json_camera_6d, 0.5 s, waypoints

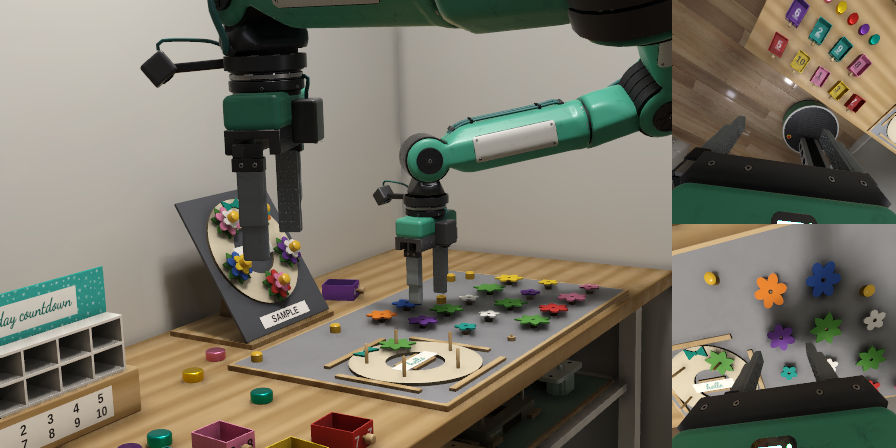R 144 103 1681, 4 98 18, 58 -17 79, 63. L -53 6 928, 4 98 18, 19 -19 96, 110. Base. Camera 483, -4 -98 -18
{"right": {"position": [0.144, 0.103, 1.681], "rotation": [-0.812, -0.074, 0.579, 0.582, -0.172, 0.795], "gripper": 0.063}, "left": {"position": [-0.053, 0.006, 0.928], "rotation": [-0.981, 0.006, 0.192, 0.188, -0.188, 0.964], "gripper": 0.110}, "base": [0.000, 0.000, 0.000]}

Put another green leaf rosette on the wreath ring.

{"right": {"position": [0.178, 0.111, 1.748], "rotation": [-0.801, -0.081, 0.593, 0.597, -0.175, 0.783], "gripper": 0.063}, "left": {"position": [-0.053, 0.006, 0.929], "rotation": [-0.981, 0.005, 0.192, 0.188, -0.187, 0.964], "gripper": 0.110}, "base": [0.000, 0.000, 0.000]}
